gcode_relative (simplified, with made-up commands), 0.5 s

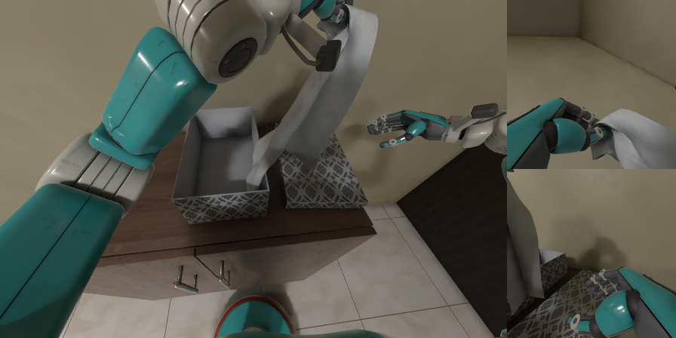R 365 -285 165, 5 82 -57, 100 0 9, 36, tips 10 8 82, 14 53 83, 3 54 83, -8 54 80, -18 55 72. L 376 -139 348, 49 -71 -50, -29 41 -86, 0, tips 11 -26 83, 13 -38 82, 2 -33 85, -8 -28 80, -18 -30 72. Head -6 50. Camera 127 -11 378, 64 -7 -76, -11 -99 0

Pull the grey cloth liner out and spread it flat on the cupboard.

T1 G91 G1 X0.0 Y0.0 Z0.0 A0.0 B0.0 C0.0 S35.5
T2 G91 G1 X1.6 Y-0.5 Z0.4
